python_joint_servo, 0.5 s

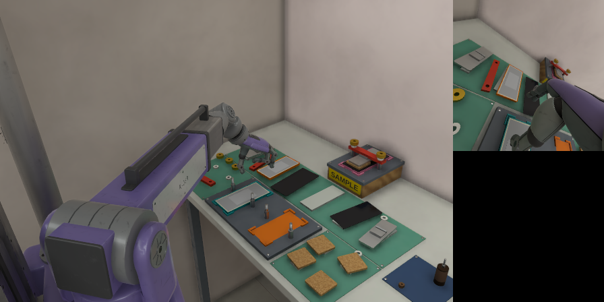R joints -54 84 107 -32 -64 63, 505 486 82, -1 -1 -100, 100 0 -1, 80, tips 15 0 122, 23 94 122, 6 96 123, -9 31 78, -18 32 70. Torso joints 703. Base. Camera 96 -514 766, 26 83 -50, 94 -34 -7
arm.servo_j([-0.938, 1.460, 0.107, -0.565, -1.122, 1.097])
arm.gripper.move(0.080)
arm.move_thumb(0.015, 0.000, 0.122)
arm.move_index(0.023, 0.094, 0.122)
arm.move_middle(0.006, 0.096, 0.123)
arm.move_ring(-0.009, 0.031, 0.078)
arm.move_little(-0.018, 0.032, 0.070)
torso.move(0.703)
base.move(0.000, 0.000, 0.000)

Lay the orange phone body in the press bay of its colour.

arm.servo_j([-0.761, 1.447, 0.142, 0.033, -0.803, -0.050])
arm.move_little(-0.018, 0.032, 0.071)
